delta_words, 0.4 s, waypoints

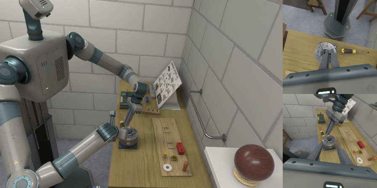R -42 797 851, 21 62 75, 96 0 -27, 60. L -18 895 1027, -27 96 -11, -40 0 92, 9. Camera 1043, 5 54 84, 100 -8 0

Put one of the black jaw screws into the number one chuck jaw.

R right 0 L left 28 down 22 near 25 tipnear 1 cw 20 tipleft 8 close 9
